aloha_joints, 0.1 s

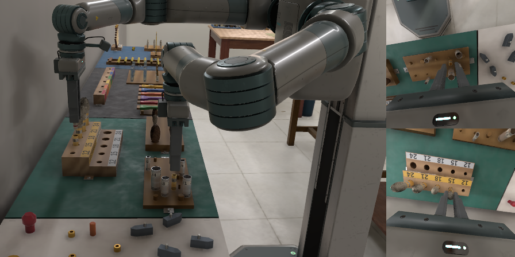R joints 90 1 -94 62 -88 87 -121, 700 58 140, 0 0 -100, -1 100 0, 17. L joints 78 52 -89 134 -102 89 -97, 433 228 84, 0 -1 -100, 0 100 -1, 27. Torso joints 674. Base. Camera 489 1169 522, -10 -93 -34, -100 8 5
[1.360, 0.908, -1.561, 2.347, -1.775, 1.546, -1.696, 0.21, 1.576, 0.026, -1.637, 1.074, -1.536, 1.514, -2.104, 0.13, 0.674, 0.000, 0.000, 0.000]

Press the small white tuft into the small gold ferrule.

[1.345, 0.902, -1.568, 2.343, -1.797, 1.546, -1.649, 0.21, 1.568, 0.023, -1.641, 1.066, -1.541, 1.507, -2.109, 0.00, 0.674, 0.000, 0.000, 0.000]
